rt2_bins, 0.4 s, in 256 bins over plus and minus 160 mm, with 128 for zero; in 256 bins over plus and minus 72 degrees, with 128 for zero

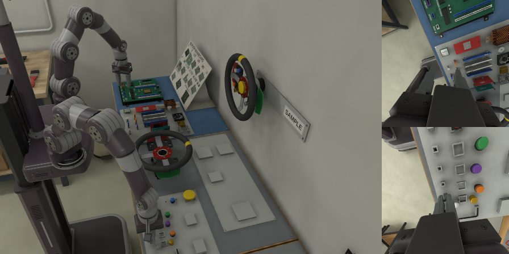R 313 -483 901, 0 0 -100, 100 0 0, 7. L 333 391 1063, 1 0 -100, 87 -50 1, 46. Base. Camera 247 -1178 1951, 23 76 -61, 96 -28 2

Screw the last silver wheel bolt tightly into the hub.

0 128 129 150 128 128 128 255 128 128 128 128 128 128 130 128 128 128
